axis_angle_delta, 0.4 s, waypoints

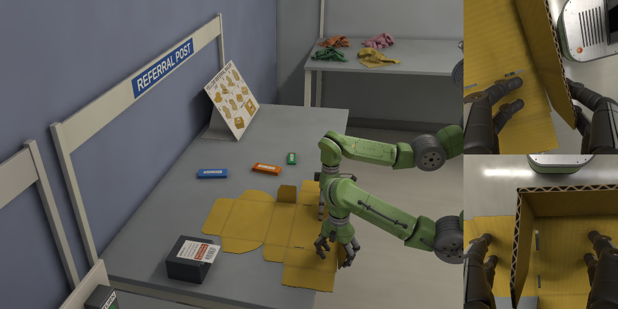R 483 -123 814, 2 0 -100, -3 100 0, 126, tips 18 -75 146, 18 75 146, -18 74 147, -18 -75 146. L 430 144 826, 0 -11 -99, -96 28 -3, 52, tips 18 35 147, 18 -33 146, -18 -33 146, -18 33 146. Base. Camera 394 1183 1763, 28 -83 -49, -96 -29 -6

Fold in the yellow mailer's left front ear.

right position: -0.6 0.0 -1.7; rotation: -0.04 1.00 -0.04 0.9; gripper: 11.9; thumb: 0.0 0.5 0.2; index: 0.0 -0.1 0.1; middle: 0.0 -0.1 0.0; ring: 0.0 0.3 0.1
left position: 2.9 -2.2 1.4; rotation: 0.00 -0.11 -0.99 42.3; gripper: 5.5; thumb: 0.0 0.0 0.0; index: 0.0 -0.2 0.0; middle: 0.0 -0.2 0.0; ring: 0.0 0.2 0.0
